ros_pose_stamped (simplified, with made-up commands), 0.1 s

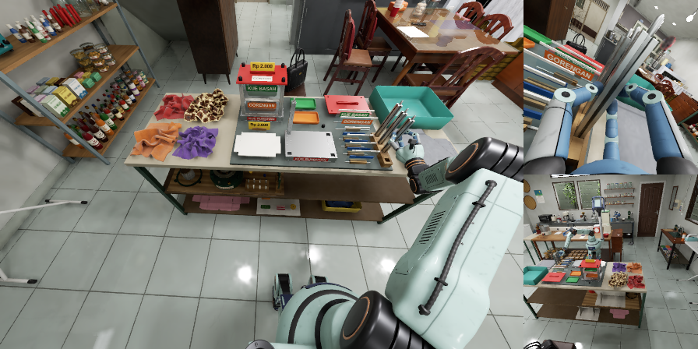R 646 -373 952, 100 -1 0, -1 -100 1, 20, tips 0 -21 148, 12 10 146, -13 10 145. Base. Camera 44 213 1507, 55 3 -84, 5 -100 0
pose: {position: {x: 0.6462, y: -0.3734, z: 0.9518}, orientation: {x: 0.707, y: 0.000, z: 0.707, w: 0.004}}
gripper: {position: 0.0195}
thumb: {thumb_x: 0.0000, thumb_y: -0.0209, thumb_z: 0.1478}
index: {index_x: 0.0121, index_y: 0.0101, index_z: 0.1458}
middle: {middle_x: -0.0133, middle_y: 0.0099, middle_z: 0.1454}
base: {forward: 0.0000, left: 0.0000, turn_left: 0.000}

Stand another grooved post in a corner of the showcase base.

pose: {position: {x: 0.6461, y: -0.3728, z: 0.9804}, orientation: {x: 0.707, y: -0.002, z: 0.707, w: 0.003}}
gripper: {position: 0.0050}
thumb: {thumb_x: 0.0000, thumb_y: -0.0086, thumb_z: 0.1425}
index: {index_x: 0.0095, index_y: 0.0018, index_z: 0.1432}
middle: {middle_x: -0.0104, middle_y: 0.0024, middle_z: 0.1429}
base: {forward: 0.0000, left: 0.0001, turn_left: 0.000}
